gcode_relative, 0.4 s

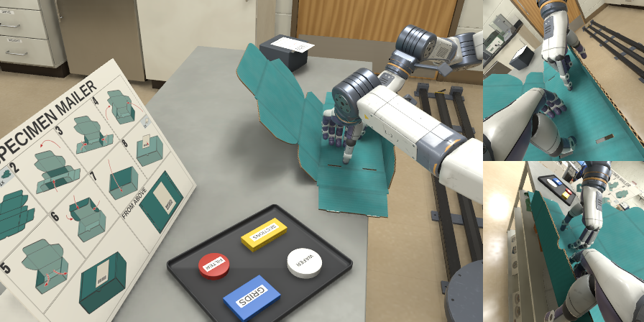R 523 -2 791, 3 3 -100, 62 78 4, 66, tips 15 -8 123, 16 103 124, 6 44 75, -10 40 66, -21 39 60. L 583 123 797, 1 0 -100, -20 98 0, 50, tips 15 -14 124, 21 -79 125, 4 -80 125, -12 -80 122, -28 -82 109. Base. Camera 564 1031 1374, 23 -79 -57, -96 -28 0

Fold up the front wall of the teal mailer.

T1 G91 G1 X0.0 Y0.0 Z0.0 A0.0 B0.0 C0.0 S51.6
T1 M100 (thumb) -0.4 -0.4 0.9
T2 G91 G1 X-0.2 Y0.5 Z37.5 A0.0 B0.0 C0.0 S62.7
T2 M100 (thumb) 0.0 6.3 0.4
T2 M100 (index) 0.3 -7.5 0.1
T2 M100 (middle) 0.0 -4.9 0.3
T2 M100 (ring) 0.0 -5.4 0.0
T2 M100 (little) 0.4 -4.4 0.0
